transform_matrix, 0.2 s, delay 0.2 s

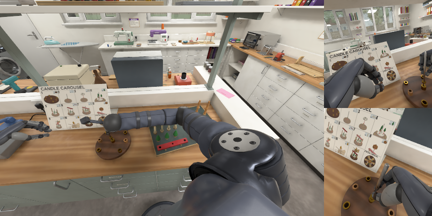R 578 -66 124, 17 35 -92, 86 -50 -3, 0, tips 15 37 124, 16 55 126, 6 44 64, -10 41 58, -22 42 52. L 685 152 212, -9 -62 -78, -69 60 -40, 5, tips 15 -37 125, 21 -57 126, 4 -57 126, -12 -57 122, -28 -60 109. Base. Head -41 43. Camera 112 -55 639, 55 -48 -68, -66 -75 0
right matrix: 0.474 0.864 0.171 0.578 0.790 -0.503 0.352 -0.066 0.390 -0.032 -0.920 0.124; gripper: 0.000; thumb: 0.015 0.037 0.124; index: 0.016 0.055 0.126; middle: 0.006 0.044 0.064; ring: -0.010 0.041 0.058; little: -0.022 0.042 0.052
left matrix: -0.720 -0.688 -0.093 0.685 -0.497 0.604 -0.623 0.152 0.485 -0.403 -0.776 0.212; gripper: 0.005; thumb: 0.015 -0.037 0.125; index: 0.021 -0.057 0.126; middle: 0.004 -0.057 0.126; ring: -0.012 -0.057 0.122; little: -0.028 -0.060 0.109
base: 0.000 0.000 0.000
head: -0.723 0.750

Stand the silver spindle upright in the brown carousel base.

right matrix: 0.473 0.864 0.170 0.577 0.792 -0.502 0.346 -0.066 0.385 -0.029 -0.923 0.114; thumb: 0.016 0.044 0.122; index: 0.017 0.048 0.123
left matrix: -0.720 -0.688 -0.092 0.685 -0.497 0.604 -0.623 0.152 0.484 -0.403 -0.776 0.212; thumb: 0.015 -0.036 0.125; little: -0.028 -0.059 0.109
head: -0.721 0.751
